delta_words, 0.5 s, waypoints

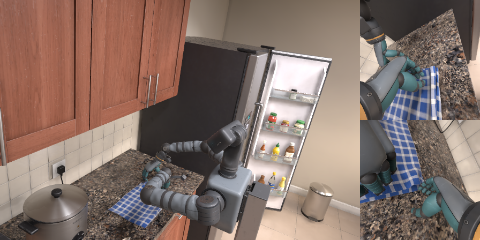R -40 951 1429, 16 98 6, -93 17 -34, 58, tips 15 10 125, 21 83 126, 4 83 125, -13 84 122, -28 86 110. L 41 942 1310, 0 100 4, 3 4 -100, 9, tips 15 -35 125, 21 -58 125, 4 -59 125, -13 -59 122, -28 -61 109. Camera 1886, 5 35 94, 99 -14 0

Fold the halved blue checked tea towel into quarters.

R down 7 tipaway 0 open 1t500500500i500500500m500500500r500500500 L left 1 down 16 tipaway 0 open 1t500500499i500500500m500500501r500500500l500500500
